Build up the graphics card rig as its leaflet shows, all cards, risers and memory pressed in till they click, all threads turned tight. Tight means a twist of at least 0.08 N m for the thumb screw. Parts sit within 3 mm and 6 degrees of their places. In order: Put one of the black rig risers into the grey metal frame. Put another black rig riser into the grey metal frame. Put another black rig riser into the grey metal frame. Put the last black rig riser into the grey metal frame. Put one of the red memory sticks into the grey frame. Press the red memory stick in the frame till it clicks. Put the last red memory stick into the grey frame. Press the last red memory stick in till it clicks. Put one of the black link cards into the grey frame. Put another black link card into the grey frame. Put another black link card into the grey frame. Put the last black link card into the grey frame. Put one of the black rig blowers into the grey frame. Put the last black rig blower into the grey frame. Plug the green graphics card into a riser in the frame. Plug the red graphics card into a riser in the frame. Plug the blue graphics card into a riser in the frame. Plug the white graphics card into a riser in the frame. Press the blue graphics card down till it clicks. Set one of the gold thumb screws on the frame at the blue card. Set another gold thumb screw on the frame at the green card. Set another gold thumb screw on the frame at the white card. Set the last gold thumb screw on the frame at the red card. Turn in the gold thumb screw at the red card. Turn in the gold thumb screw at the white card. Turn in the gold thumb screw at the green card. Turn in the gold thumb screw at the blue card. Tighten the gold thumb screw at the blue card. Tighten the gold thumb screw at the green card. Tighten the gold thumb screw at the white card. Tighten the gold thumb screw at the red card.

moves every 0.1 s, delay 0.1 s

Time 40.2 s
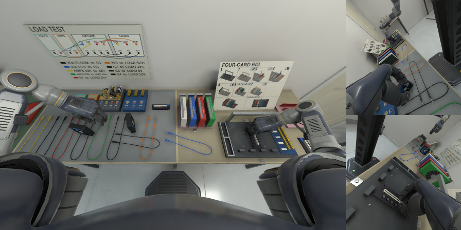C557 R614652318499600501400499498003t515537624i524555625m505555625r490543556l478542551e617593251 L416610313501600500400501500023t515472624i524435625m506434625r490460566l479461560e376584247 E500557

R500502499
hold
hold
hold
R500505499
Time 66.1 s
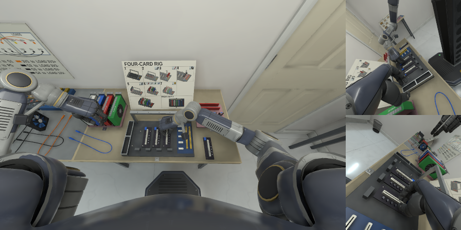C557 R490653319499600500400499504003t515538625i524555626m507556626r490542556l478542551e586609287 L417609313501600500400501500023t515472624i524435625m506434625r490460566l479461560e376584247 E500557

hold
hold
R501505499
R501510499
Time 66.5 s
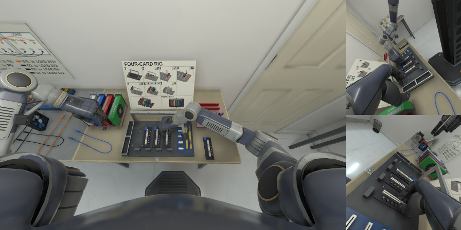C557 R490653319499600500400499504003t515538625i524555626m507556626r490542556l478542551e586610287 L417609313501600500400501500023t515472624i524435625m506434625r490460566l479461560e376584247 E500557

R501511499e500501499
R501515499
R501515500
R501514500
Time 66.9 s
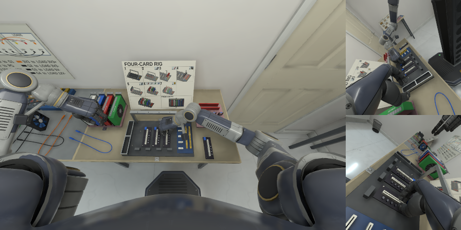C557 R490654320498600501400498504003t515538625i524555626m507556626r490542556l478542551e585610288 L416609313501600500400501500023t515472624i524435625m506434625r490460566l479461560e376584248 E500557

R501508500
R501502500
R501501500
hold
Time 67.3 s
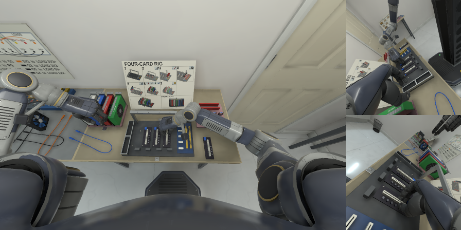C557 R490654319500600500400500504003t515538625i524555626m507556626r490542556l478542551e586609288 L417610313501600500400501500023t515472624i524435625m506434625r490460566l479461560e376584247 E500557

hold
hold
Rt501515495i498494498m499493497r500501500 L514503494
R501500500t500505499i499498499m500497499 L528507488
